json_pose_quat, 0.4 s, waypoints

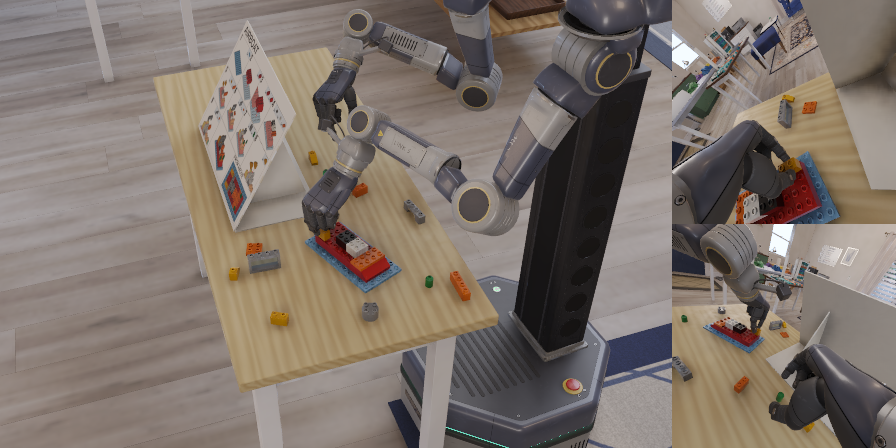R 337 -272 112, -1 38 -92, 89 42 17, 23, tips 15 20 124, 15 74 125, 6 44 74, -10 40 66, -21 39 59. L 472 -53 51, 1 -1 -100, -94 -34 -1, 4, tips 15 -33 124, 16 -57 125, 7 -45 63, -10 -43 56, -22 -42 51. Base. Camera 861 1092 1111, -26 -71 -66, -93 36 -2
{"right": {"position": [0.337, -0.272, 0.112], "rotation": [0.105, -0.512, -0.836, -0.164], "gripper": 0.023, "thumb": [0.015, 0.020, 0.124], "index": [0.015, 0.074, 0.125], "middle": [0.006, 0.044, 0.074], "ring": [-0.010, 0.040, 0.066], "little": [-0.021, 0.039, 0.059]}, "left": {"position": [0.472, -0.053, 0.051], "rotation": [0.001, 0.819, -0.574, 0.008], "gripper": 0.004, "thumb": [0.015, -0.033, 0.124], "index": [0.016, -0.057, 0.125], "middle": [0.007, -0.045, 0.063], "ring": [-0.010, -0.043, 0.056], "little": [-0.022, -0.042, 0.051]}, "base": [0.000, 0.000, 0.000]}

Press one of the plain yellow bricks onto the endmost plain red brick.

{"right": {"position": [0.337, -0.272, 0.111], "rotation": [0.104, -0.512, -0.837, -0.164], "index": [0.015, 0.073, 0.125], "middle": [0.006, 0.044, 0.073], "ring": [-0.010, 0.040, 0.065]}, "left": {"position": [0.472, -0.053, 0.042], "rotation": [0.001, 0.819, -0.574, 0.007], "gripper": 0.000, "thumb": [0.017, -0.050, 0.118], "index": [0.019, -0.040, 0.118], "little": [-0.021, -0.041, 0.051]}}
